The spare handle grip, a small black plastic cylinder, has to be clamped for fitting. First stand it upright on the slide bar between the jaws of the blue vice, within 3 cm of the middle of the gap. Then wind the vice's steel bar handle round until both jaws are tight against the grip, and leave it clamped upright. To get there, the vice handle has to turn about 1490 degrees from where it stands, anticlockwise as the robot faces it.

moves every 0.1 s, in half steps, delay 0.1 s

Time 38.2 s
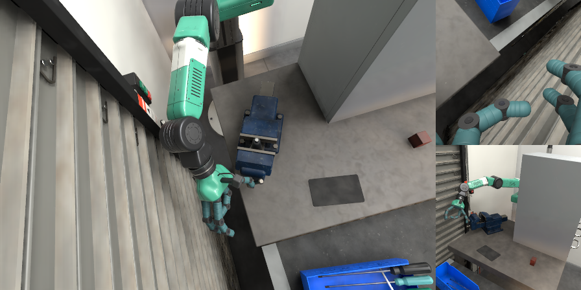C568 R492653259539571441456458420126t516406632i518550647m482550647r482515623e473604371

R589564490496504473500
R563570488493506479500
R526578488493506483500
R488580486490506486500
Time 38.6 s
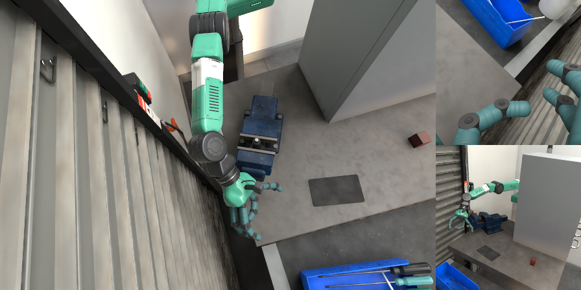C568 R508667256550560438447464423126t519399627i518550647m482550647r482515623e478617369

R467572491492506489500
R466558495492504487500
R472548498491502482500
R471540504493500483500
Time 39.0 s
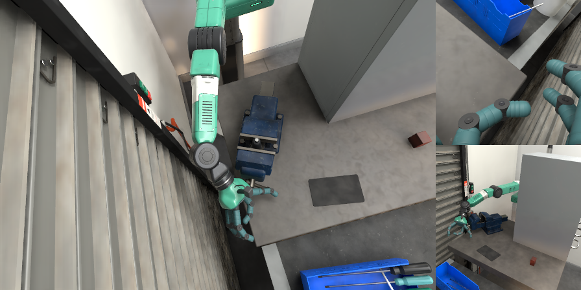C568 R503678255553553434441466426126t519399627i518550647m482550647r482515623e475624369

R463528516504494503500
R457514530514486526500
R443498538521484546500
R428484543524484556500
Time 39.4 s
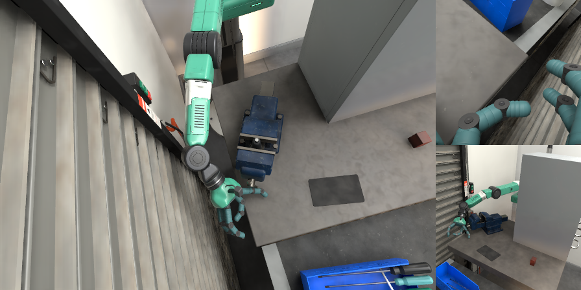C568 R494683258549563440449465422125t519409635i518550647m482550647r482515623e471624370

R419460542521488558500
R421442538518492553500
R449432530511494532500
R478428523504492511500
